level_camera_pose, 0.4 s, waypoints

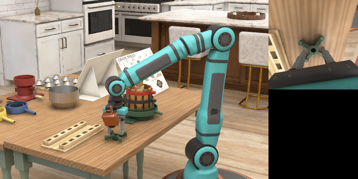R -87 757 1896, 0 100 0, 95 0 -32, 52. Camera 798, 0 28 96, 100 0 0
R478689724500600500595500468052

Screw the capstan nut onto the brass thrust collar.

R478695724500600501595500468052
